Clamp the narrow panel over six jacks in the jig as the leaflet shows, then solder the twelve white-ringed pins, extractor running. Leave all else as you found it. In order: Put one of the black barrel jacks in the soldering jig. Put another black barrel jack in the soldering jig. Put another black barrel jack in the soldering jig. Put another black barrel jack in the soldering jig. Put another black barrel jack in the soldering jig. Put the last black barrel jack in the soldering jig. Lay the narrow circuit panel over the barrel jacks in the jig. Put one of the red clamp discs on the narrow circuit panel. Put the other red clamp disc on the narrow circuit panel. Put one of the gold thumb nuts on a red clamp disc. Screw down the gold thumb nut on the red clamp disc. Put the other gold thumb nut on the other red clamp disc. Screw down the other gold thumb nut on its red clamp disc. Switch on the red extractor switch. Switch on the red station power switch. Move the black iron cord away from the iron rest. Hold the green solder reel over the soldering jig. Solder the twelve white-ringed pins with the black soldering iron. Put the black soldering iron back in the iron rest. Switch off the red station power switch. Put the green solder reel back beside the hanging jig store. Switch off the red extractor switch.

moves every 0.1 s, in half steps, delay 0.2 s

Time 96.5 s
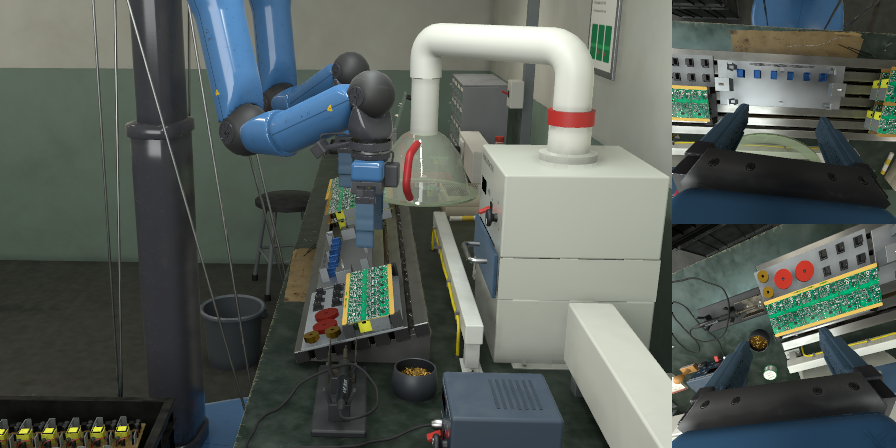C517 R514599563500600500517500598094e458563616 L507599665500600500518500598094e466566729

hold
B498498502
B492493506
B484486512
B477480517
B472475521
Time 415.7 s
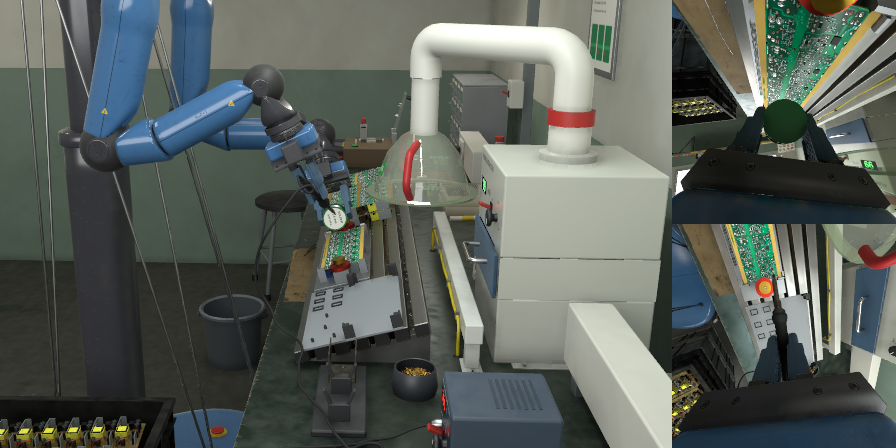C517 R492592605545589501589455495015e395572620 L498620667517568429596472496052e409574724

R505436390498500484500 L449440406
R508448393499500485500 L453432406496502501500
R513466400500496489500 L465420409494502500500
R519498419505492496500 L492406424487500500500
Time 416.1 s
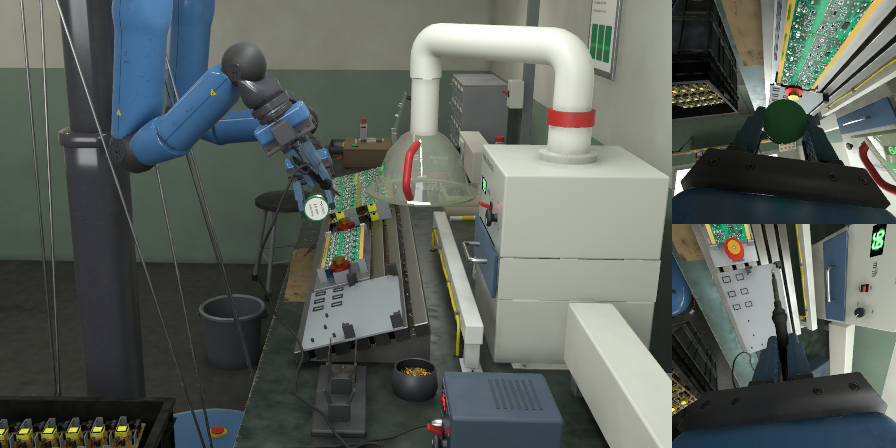C517 R493577578557582500582443496015e411575621 L486606645516568428596472496052e410574730

R527530435510486503500 L522392443481500500500
R536554434514480503500 L543386461479500501500
R540566424520476501500 L552388475478500499500
R536564417523476498500 L549406482480500499500
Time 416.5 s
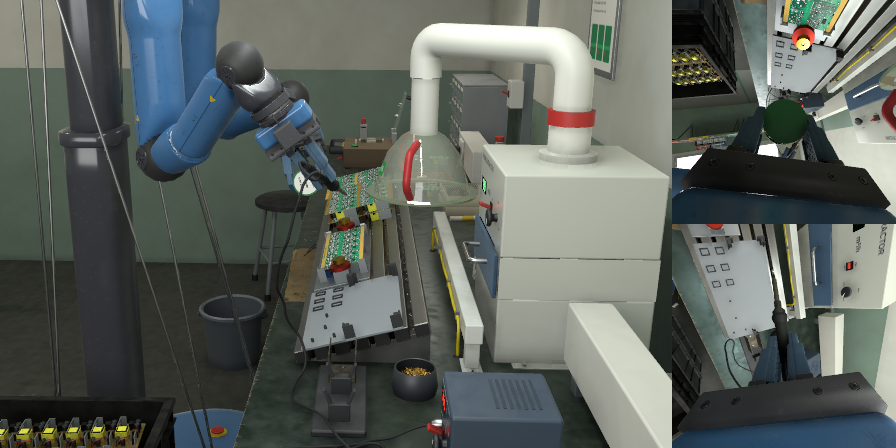C517 R499582562557581513582443501015e424575608 L489584631516559421596472499052e420575724

R529556415526476495500 L539426486483498500500
R516542415526478490500 L524448489489498500500
R507526419524482485500 L513468495494500500500
R501514421523484481500 L508480497496500499500
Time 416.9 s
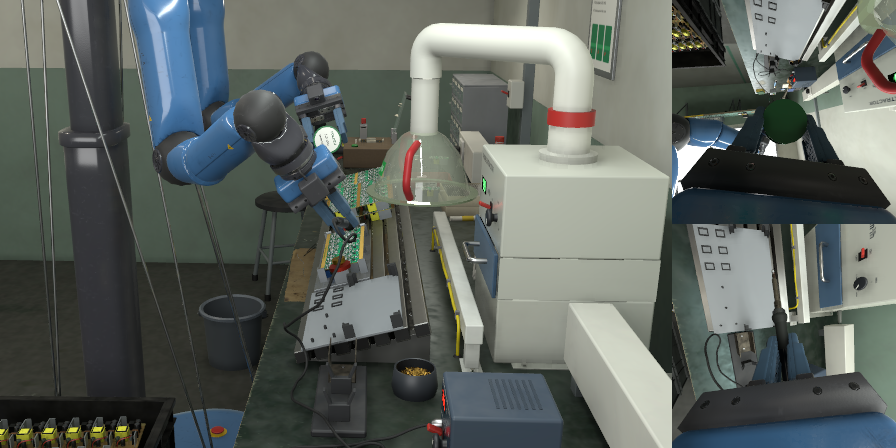C517 R506594546554576536580440504015e435570587 L497569628517550415596472503052e428575718

R494502424524486479500
R490492431522490477500
R489490453515496482500
R492492471509498490500
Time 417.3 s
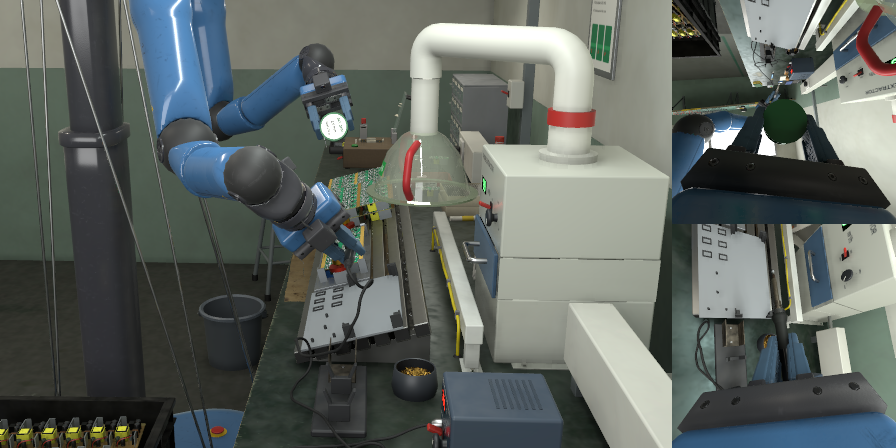C517 R506596528559558556570428501015e439560566 L499565628517548414596472503052e430575717

R496494489505500496500
hold
hold
hold
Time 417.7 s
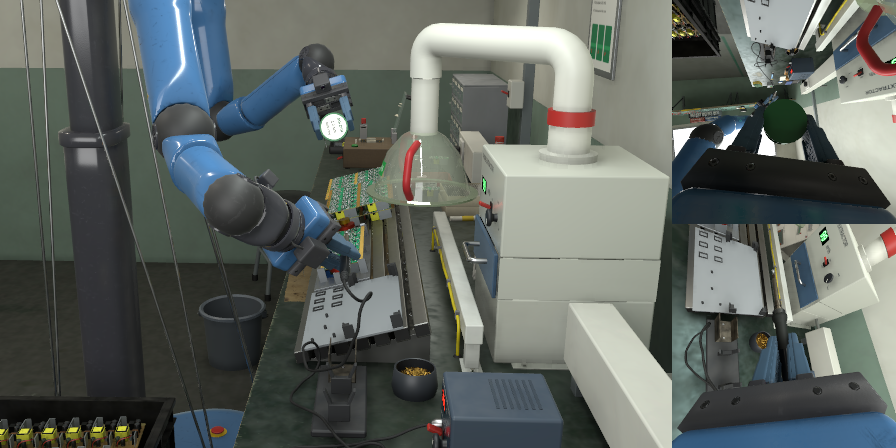C517 R505594523562550560564424497015e439556562 L499565627517548414596472503052e430575717

hold
hold
hold
hold
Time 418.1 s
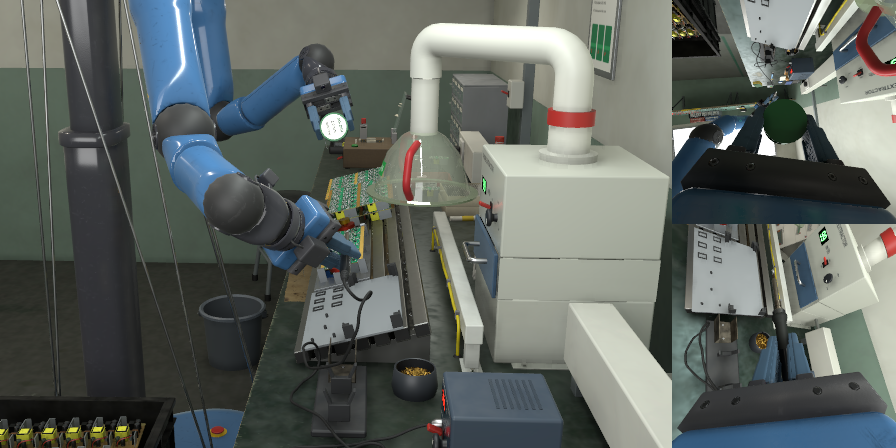C517 R505595523562550560564424497015e439556562 L499566628517548414596472503052e430575717

R498498501
R498502501 L501500502
R500512500e500512500 L500510500e500512500
R500524500e500526500 L498524501e500526500
R500536500e500538500 L498534501e500538500
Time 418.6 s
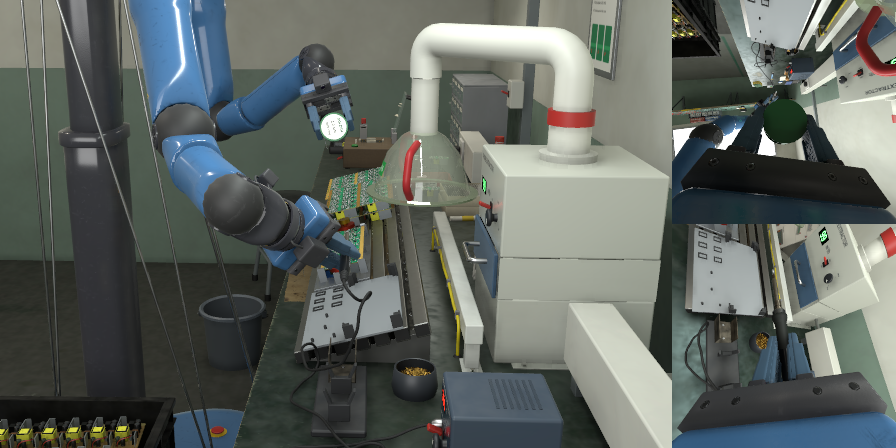C517 R505595523562550560564424497015e439557562 L499566628517548414596472503052e430576717

R500544500e500540500 L500542500e498542501
R500550500e499540498 L500550500e497542503
R500544500e499540498 L500546500e498540501
R498540501e500540500 L499538503e500540500
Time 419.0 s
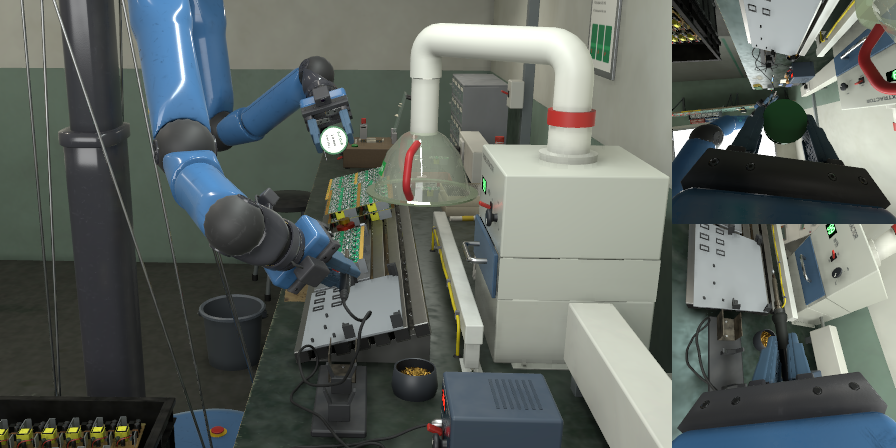C517 R505604523562550560564424497015e440566561 L499575628517548414596472503052e429584717

R498538501e500540500 L499536503e500540500
R498540501e500540500 L498538501e500540500
R500540500e500540500 L500540500e500540500
R500540500e500540500 L500540500e500540500
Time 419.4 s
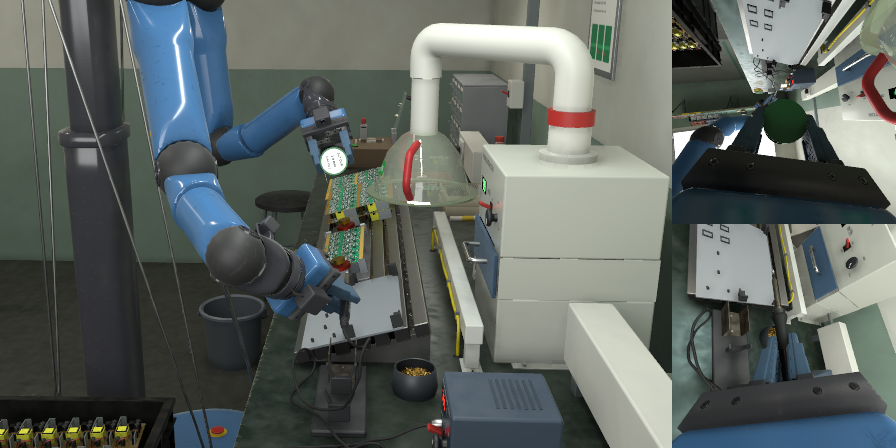C517 R505615523562550560564424497015e440574561 L499586628517548414596472503052e429593717

R500536500e500540500 L500536500e502540499
R498538501e500542500 L498538501e500540500
R498538501e500542500 L499536503e500540500
R498538501e500540500 L499538503e500540500
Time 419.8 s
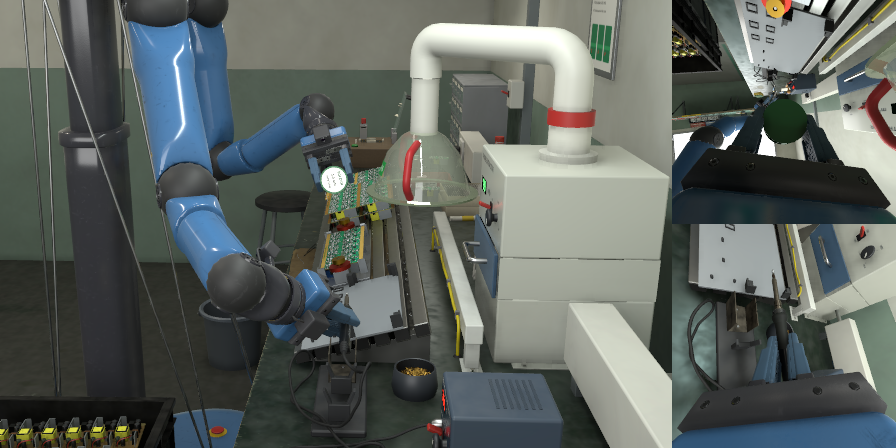C517 R505623523562550560564424497015e440583561 L499593627517548414596472503052e429602717

R500538500e500540500 L500538500e500540500
R500540500e500540500 L500538500e500540500
R500534500e501542502 L500532500e504540499
R500522500e499540503 L498522501e507538495
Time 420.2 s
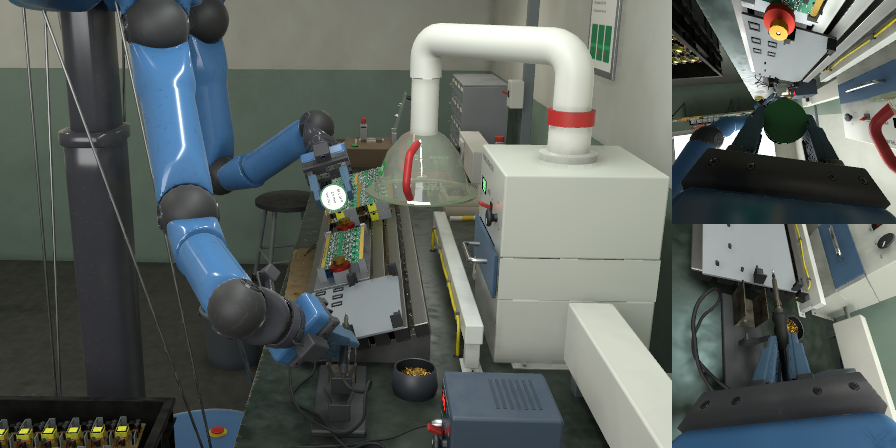C517 R505631523562550560564424497015e440592561 L499602628517548414596472503052e429611717

L498508501
R499500503
hold
hold
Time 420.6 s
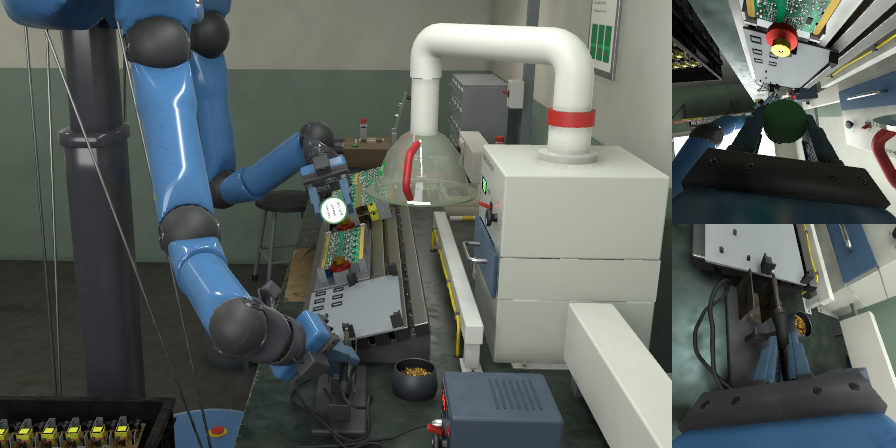C517 R505635523562550560564424497015e439598562 L499606628517548414596472503052e430616717

hold
R499508498
R499516498
R500522500
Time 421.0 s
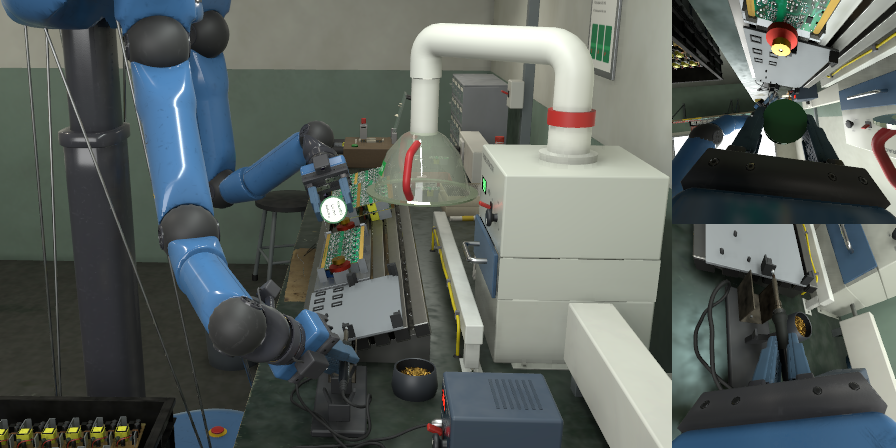C517 R505636523562550560564424497015e439597562 L499606628517548414596472503052e430616717

R500524500
R500522500
R500518500
R498512501
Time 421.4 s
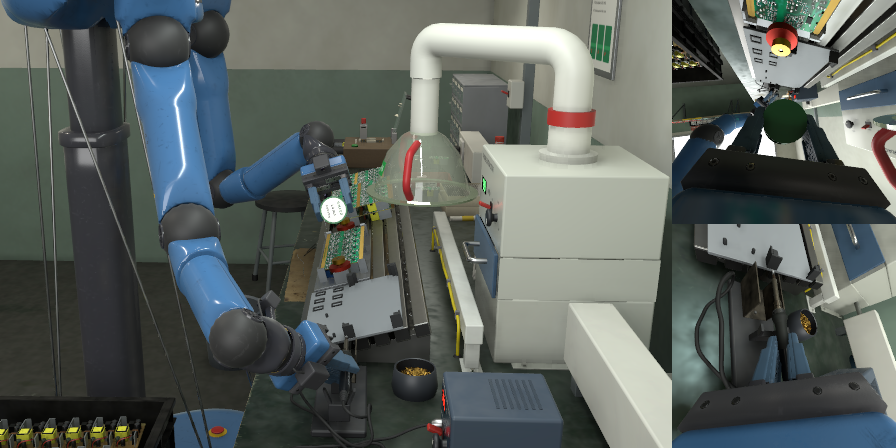C517 R505641523562550560564423497015e440596560 L499606628517548414596472503052e430616717

R498508501
R500506500
hold
hold
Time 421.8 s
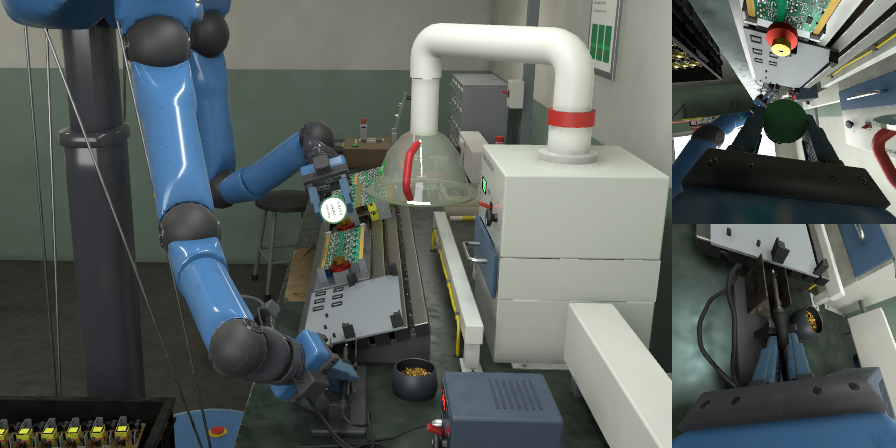C517 R504643523562550560564424497015e440596560 L499606628517548414596472503052e430616717

hold
R502502499500500500513
hold
hold
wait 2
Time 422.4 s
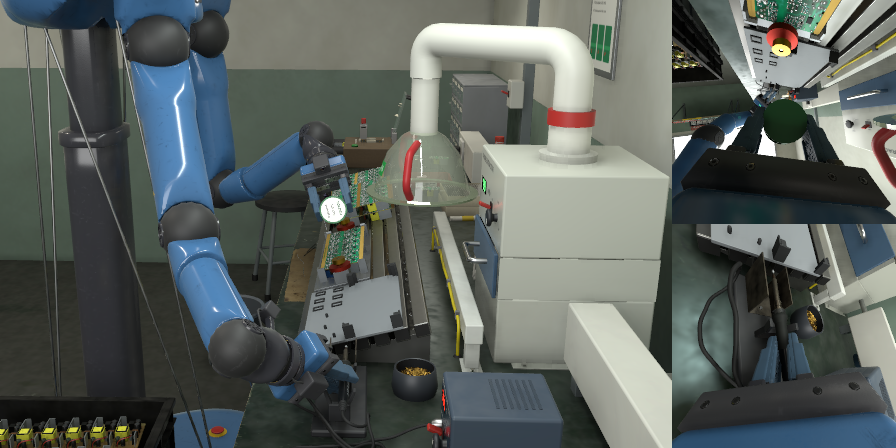C517 R504643522563550560564423497017e440596560 L499606628517548414596472503052e430616717

hold
hold
hold
R492494496
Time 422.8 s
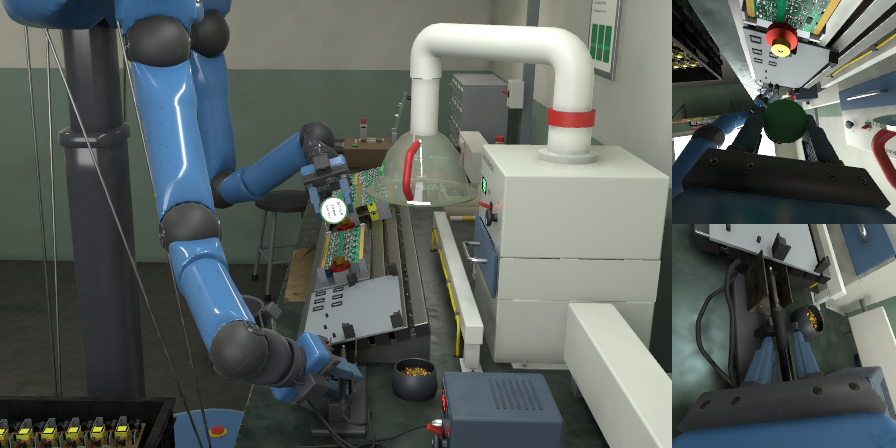C517 R505644522562550560564424497028e440596560 L499606628517548414596472503052e430616717

R485486488
R481482482497498499500
R481480482492498496500
R484478486485496493500
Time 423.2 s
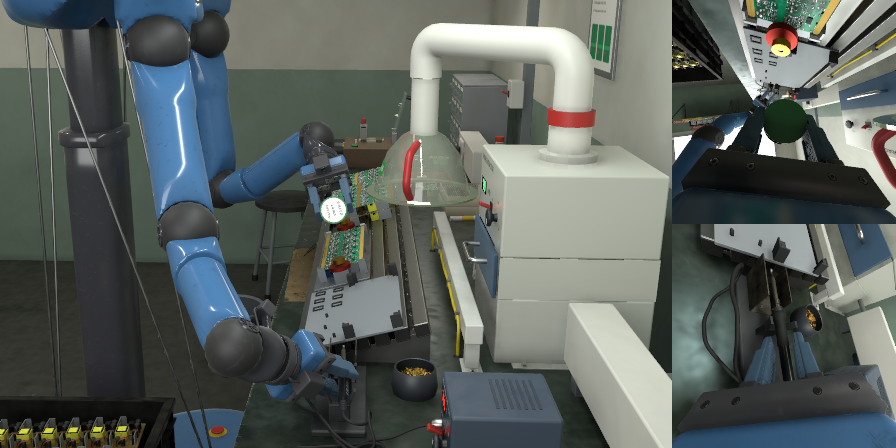C517 R502641520562551560564423498028e439595559 L499606628517548414596472503052e430616717

R490478495475492490500
R495476498471492489500
R495476498468492488500
R494476496466490487500
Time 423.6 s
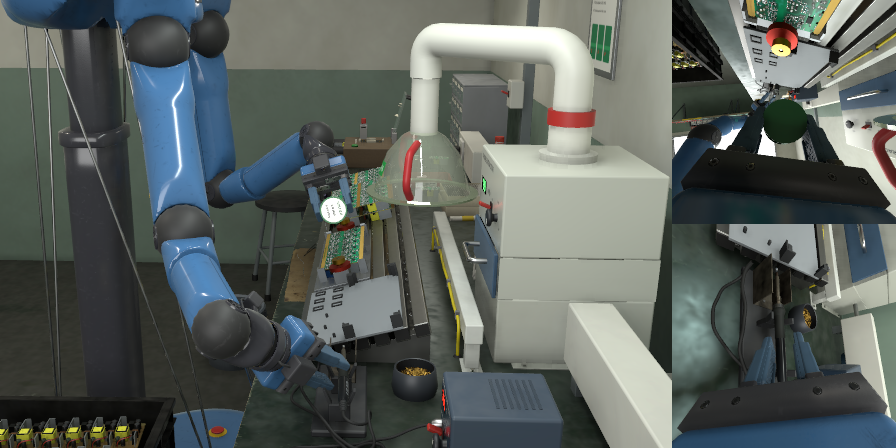C517 R500636518564557552558420517028e437598562 L499606628517548414596472503052e430616717

R494476496466490487500
R496476495470490487500
R497478497473492491500
R497484497478494493500
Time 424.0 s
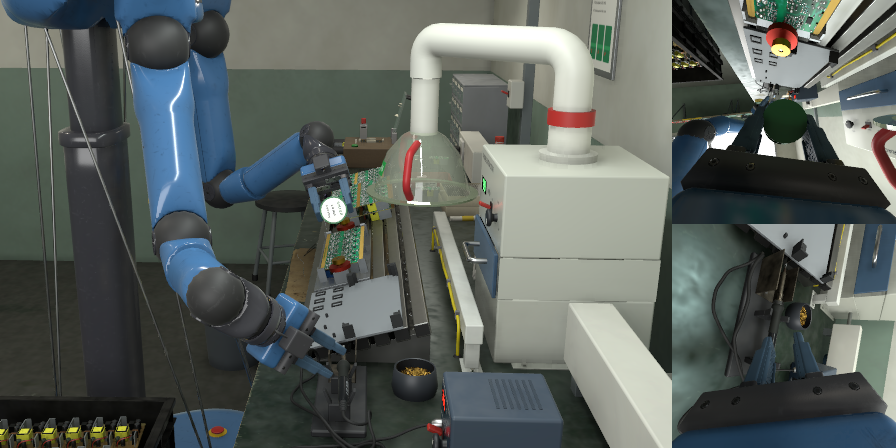C517 R499631517566562543549422538028e435602567 L499606628517548414596472503052e430616717

R497488499485496495500
R499494498492498496500
R500498500
hold
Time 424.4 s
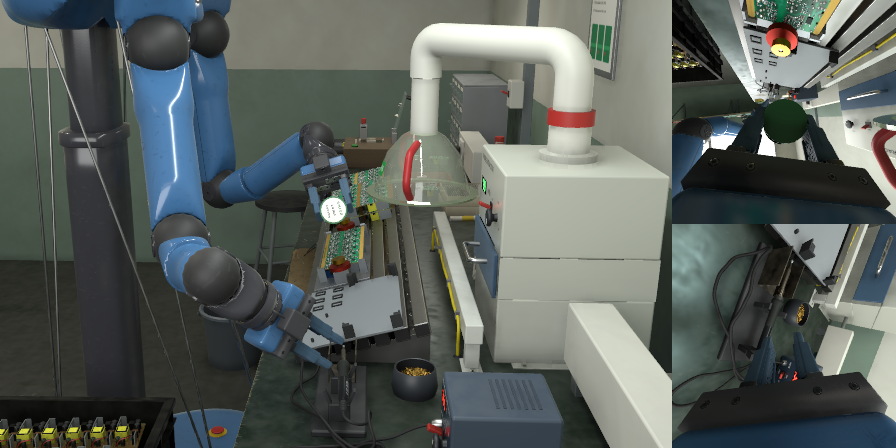C517 R498629517567564538544425549028e434604569 L499606628517548414596472503052e430616717

hold
R507502491494496500478
R518504481482492502500
R533510462465484504500
R549512446449474506500
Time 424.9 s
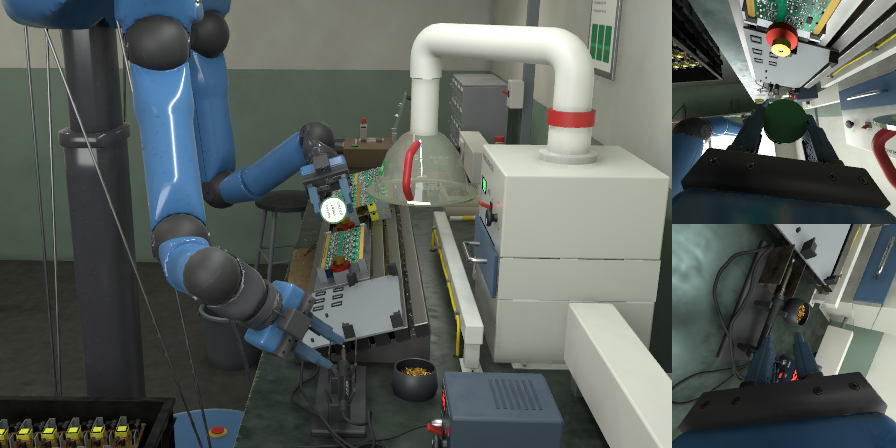C517 R500629515566566536543427553028e435603568 L499606628517548414596472503052e430616717

R561510433437464508500
R566504429429460511500
R560496436435460513500
R551492447445464513500
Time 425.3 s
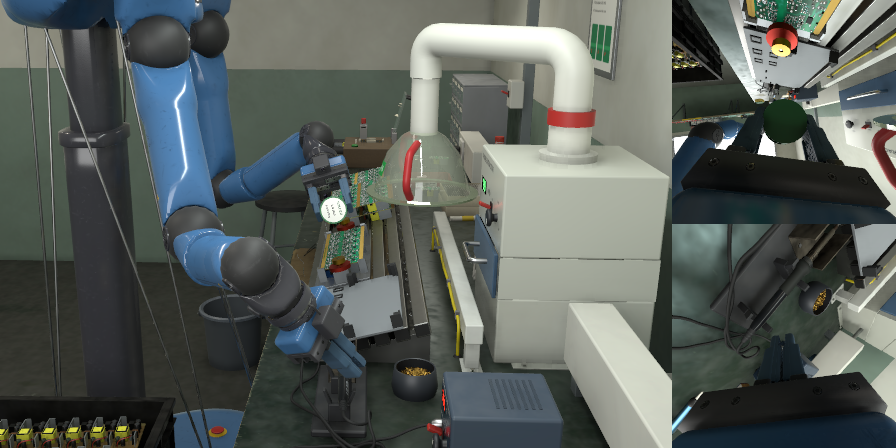C517 R511632503557580521530457585002e445596562 L499606628517548414596472503052e430616717

R547500460457472509500
R545516471469480507500
R543536482481488505500
R542548491490494502500
